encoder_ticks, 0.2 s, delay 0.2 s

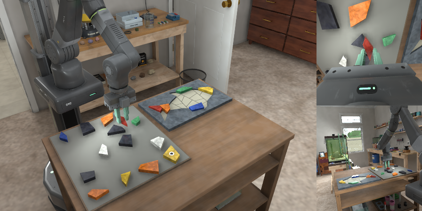R joints -9 41 93 0 46 14, 531 6 72, -1 -1 -100, 8 100 -1, 23. Torso joints 483. Base. Camera 1300 -426 719, -65 52 -56, 64 77 -3
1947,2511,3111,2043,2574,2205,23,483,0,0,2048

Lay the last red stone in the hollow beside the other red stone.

1812,2551,3032,2051,2608,2567,0,483,0,0,2048
